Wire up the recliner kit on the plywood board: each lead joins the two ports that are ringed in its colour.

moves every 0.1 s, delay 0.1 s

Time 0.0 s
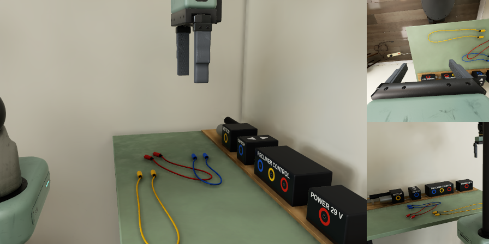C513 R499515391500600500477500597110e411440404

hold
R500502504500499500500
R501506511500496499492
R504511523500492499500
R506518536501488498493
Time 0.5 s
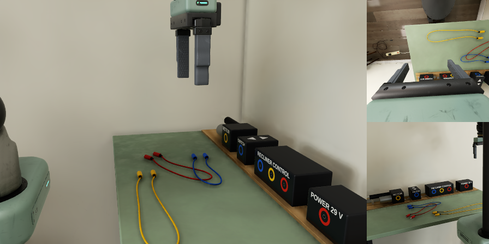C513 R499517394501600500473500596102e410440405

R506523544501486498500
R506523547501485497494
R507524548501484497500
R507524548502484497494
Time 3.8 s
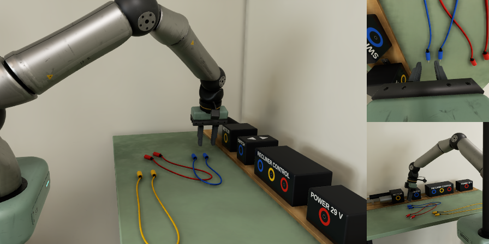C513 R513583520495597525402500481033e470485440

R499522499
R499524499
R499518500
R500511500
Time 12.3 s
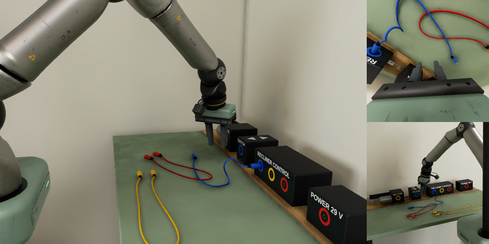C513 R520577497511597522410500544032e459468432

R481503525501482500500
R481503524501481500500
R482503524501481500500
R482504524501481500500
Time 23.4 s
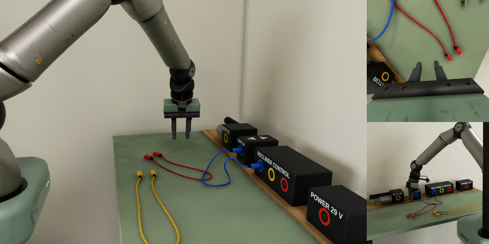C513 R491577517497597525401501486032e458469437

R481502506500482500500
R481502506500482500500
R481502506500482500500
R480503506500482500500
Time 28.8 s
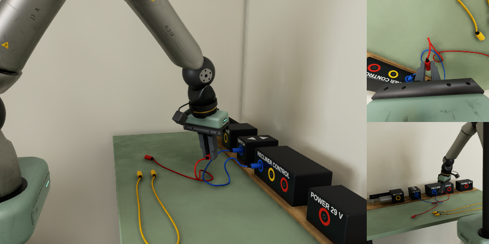C513 R514574459516596521422500562013e448455414

R519500469500518500500
R520500468500518500500
R519500468500519500500
R520500469500519500500
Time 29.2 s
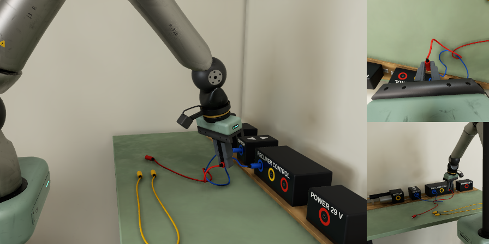C513 R522574446522596516443500582013e448455413

R521502471499518500500
R521506478499517500500
R522509487500516499500
R518509494500513499500
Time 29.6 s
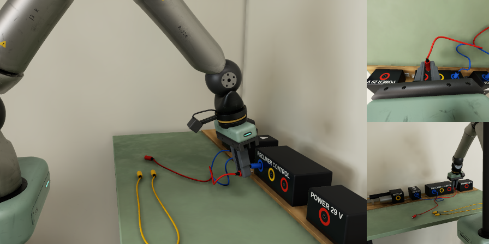C513 R532576435525596509467500594013e451458413

R512507499500508500500
R506504501
hold
hold
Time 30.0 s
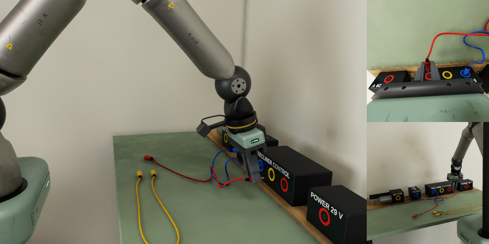C513 R537578434526596506477500597013e455461417

hold
hold
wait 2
R506503501
R513507503
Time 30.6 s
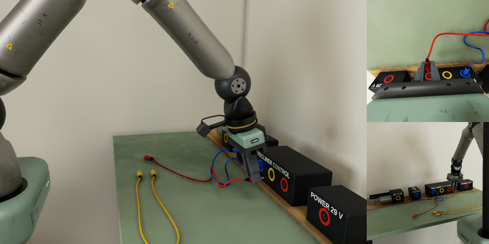C513 R537578434526596506477500597013e455461417

R519511504500501501500
R521511505
R521509505
R519505504
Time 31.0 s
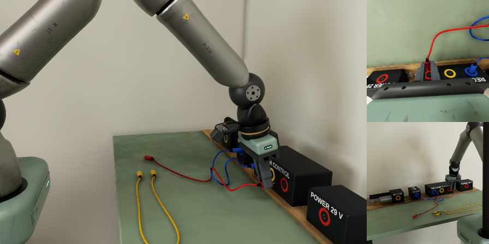C513 R545583436525597506478500597013e462467418

R517502504
R515501504
R514500503
R515500503
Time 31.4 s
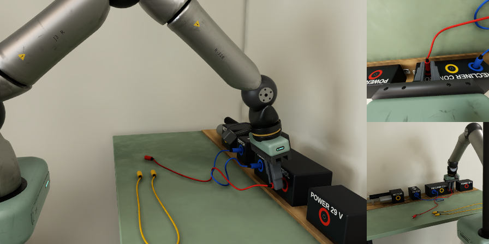C513 R551584438524597506477499597013e466472419

hold
R510500502
hold
hold
R507500501500500498500
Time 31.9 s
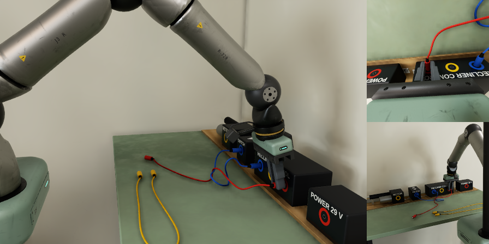C513 R552584438523597506477500597013e467474419

R504500501
R501500500500500499500
R499500500500500500500
R498500500
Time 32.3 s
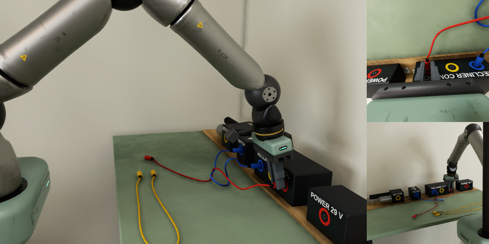C513 R552584438523597506477500597013e467473420

hold
hold
R498500500500500501519
hold
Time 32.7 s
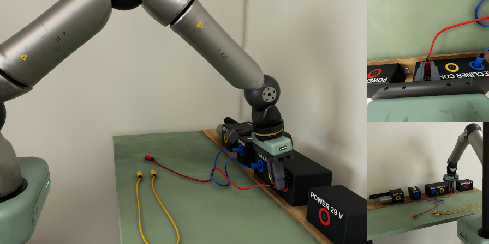C513 R552584438523597506477500597013e467473420

hold
R500500499
R499496499500498500500
R496489500500496500500
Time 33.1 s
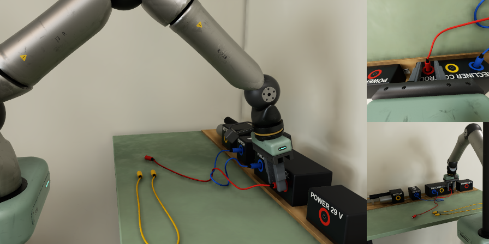C513 R551584438523597506477500597032e467473419

R491481502500492500500
R485476505500486500500
R481478510500482500500
R477488518500481500500
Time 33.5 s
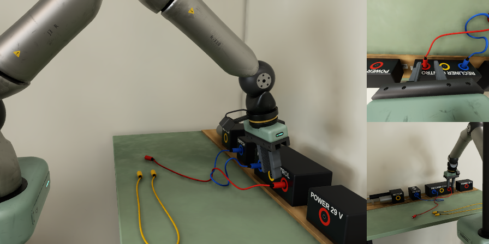C513 R546575439522597509462500592032e462468416

R476497523500481500500
R475501525501481500500
R475502525501481500500
R475502525500481500500
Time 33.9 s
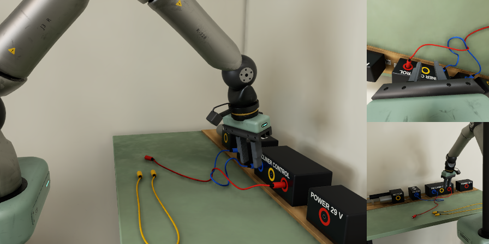C513 R536574449518597516437499577032e457463414

R475502526500481500500
R475502525500481500500
R475503525500481500500
R474502525500481500500
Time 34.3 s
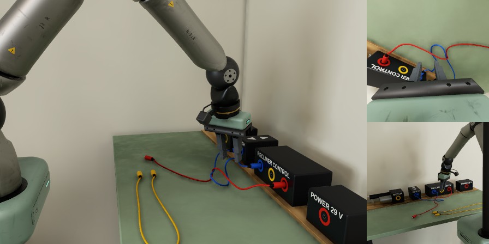C513 R524575460514597520417500556032e455461414

R474502525501481501500
R475502525501481501500
R475503524500481500500
R474502525500481500500
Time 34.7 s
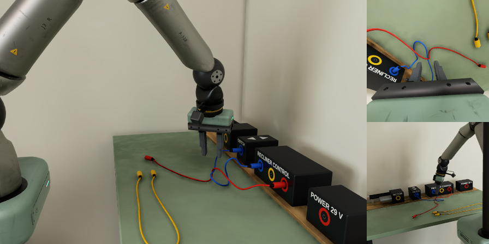C513 R513576471507597524404499529032e455460414

R474502525500481500500
R475502524501481500500
R474502524501481500500
R474503524500481500500
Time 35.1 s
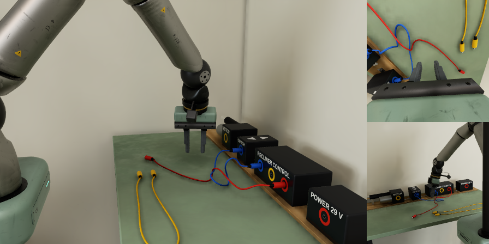C513 R502576482500597525400500500032e455461416

R474503525500481500500
R475502524500481500500
R475501523500482500500
R475502524501481501500
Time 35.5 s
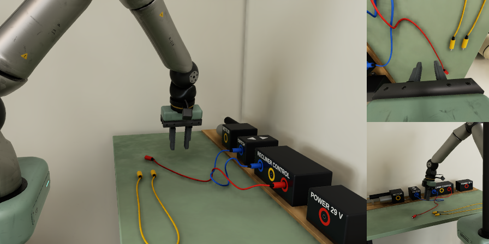C513 R490577492493597524404500472032e456462420

R474502524501481501500
R475502524500481500500
R474502524500481500500
R475503523500481500500e507510512
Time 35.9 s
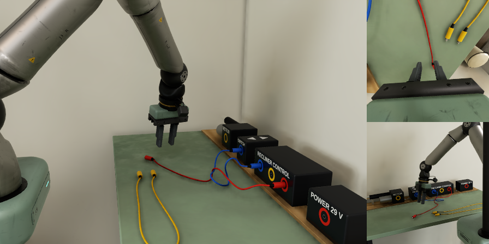C513 R479578503486597521416500445032e458465425

R476504522501482500500
R479507519501482500500
R485509513500485500500
R492509507500489500500
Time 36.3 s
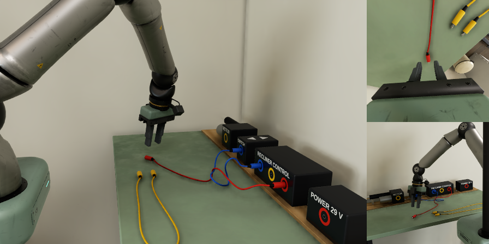C513 R469581511480597517435500424032e461470430

R497507502500494500500
hold
R500501500
hold
R500500500
hold
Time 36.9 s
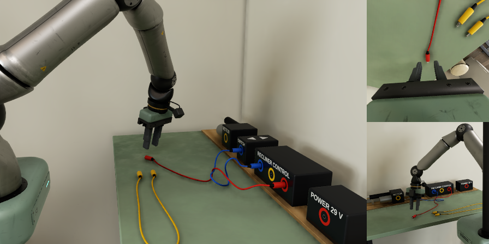C513 R467583513479597515441500420032e463472433

hold
R499507501500501500500
R498515501500503500500
R497521502500505500500
R497523502500505500500
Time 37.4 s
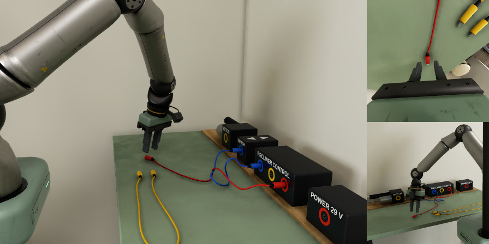C513 R467587513480597516438500421032e463474434

R498518501500503500500
R500511500
R500504500500501500500
hold
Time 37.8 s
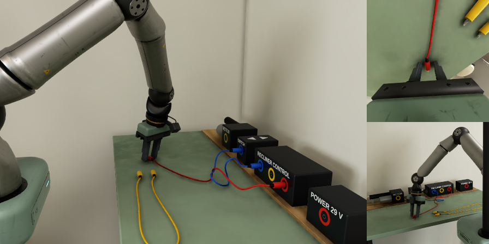C513 R466594513480597517435500424032e465477437

hold
R500500500500500500468
hold
hold
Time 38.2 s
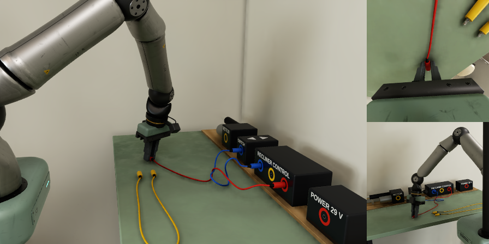C513 R466594513480597517435500424013e465477437

hold
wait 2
R501492500500502500500
R501482500500504500500
R501468499500508500500
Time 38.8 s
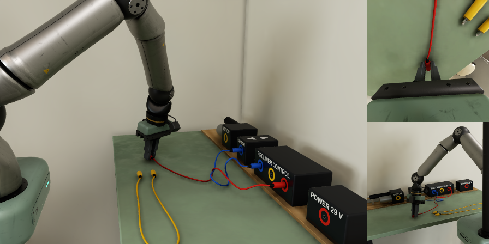C513 R467592513481597517433500426013e464476437

R503458495500513500500
R509462486500516500500
R515473476500518501500
R520486468500519501500
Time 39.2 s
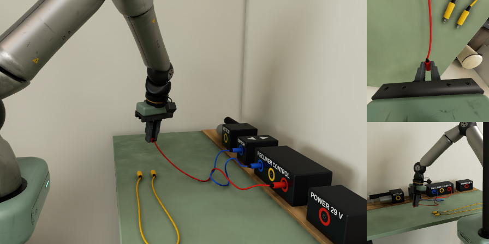C513 R469576509485597521419500441013e457465430

R523495463500518500500
R524499461500518500500
R524500460500519500500
R524500459500519500500
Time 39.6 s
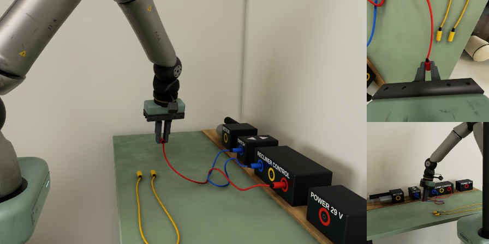C513 R480574493491596525406500466013e452459419

R525500459500518500500
R525500460499518500500
R525500460499519500500
R524500460500519500500
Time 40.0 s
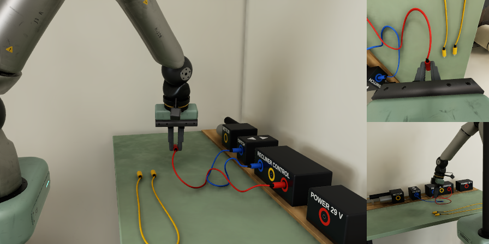C513 R491574475498597526400500494013e448456411

R524500459500519500500
R525500459500519500500
R525500459500519500500
R525500459500518499500
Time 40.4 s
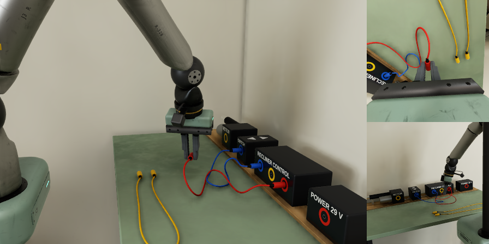C513 R501574457506596526403499523013e446454404

R525500459500518499500
R524500459499519500500
R524500459499519500500
R524500459500519500500
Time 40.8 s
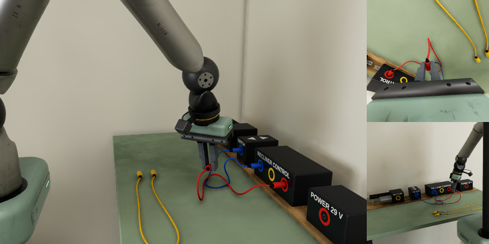C513 R512574439513597523413500550013e445454400

R524500458500519500500
R524500459500518500500
R524499459500518500500
R525500458500519500500
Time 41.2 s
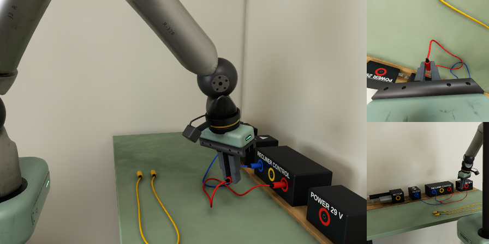C513 R523574421519596519431500572013e447455396

R525500458500519499500
R524500460499519499500
R524502462499519500500
R525506471500518500500
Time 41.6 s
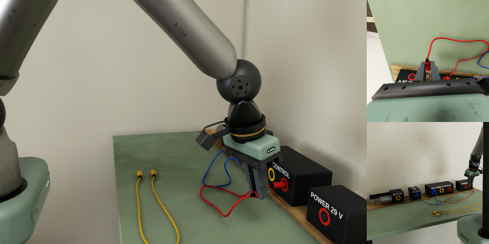C513 R534574403524596512455500589013e450458393

R525509481500517500500
R520509492500512499500
R513507499499508499500
R506504500
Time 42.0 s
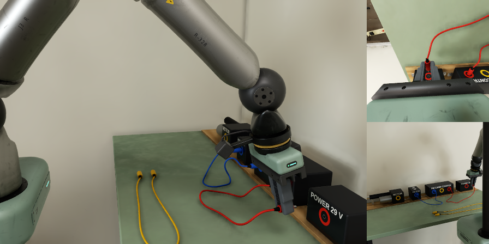C513 R544577396526596507475500597013e457464394

R502501501500501500500
hold
hold
hold
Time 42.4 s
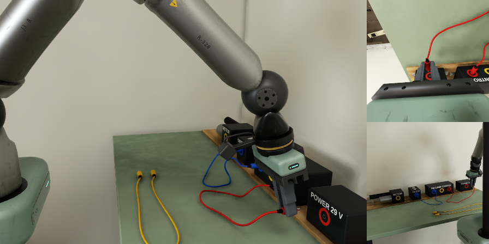C513 R545578396526596506477500597013e459465395

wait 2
R506503502
R513507503
R519512505500500501500
R522512506
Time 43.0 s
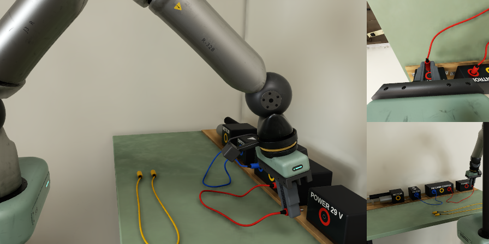C513 R547579397526596506477500597013e461467396

R522510506
R520506504
R517502504
R515500503
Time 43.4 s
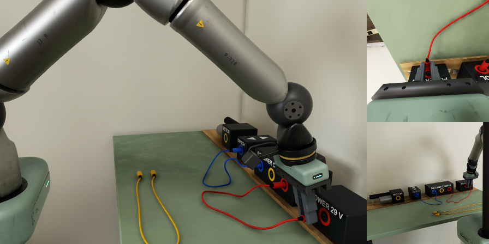C513 R557584399525597506477500597013e468475397

R513500503
R514500503
R512500502
R510500502
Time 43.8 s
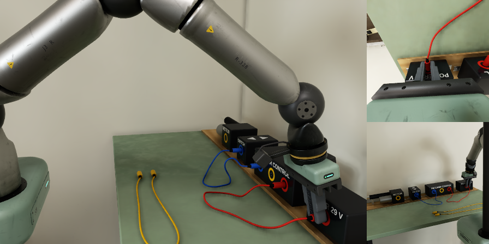C513 R560584400523597506477499597013e471478398

hold
hold
R507500501500500498500
R504500501500500499500
R501500500
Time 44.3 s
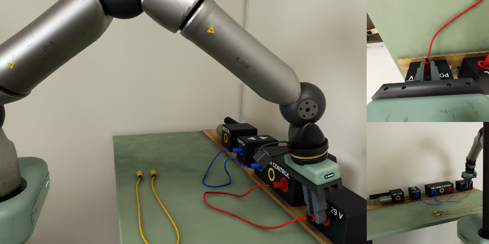C513 R560584400523597506477499597013e471479398

R499500500500500500500
R498500500
hold
hold
R498500500500500501519
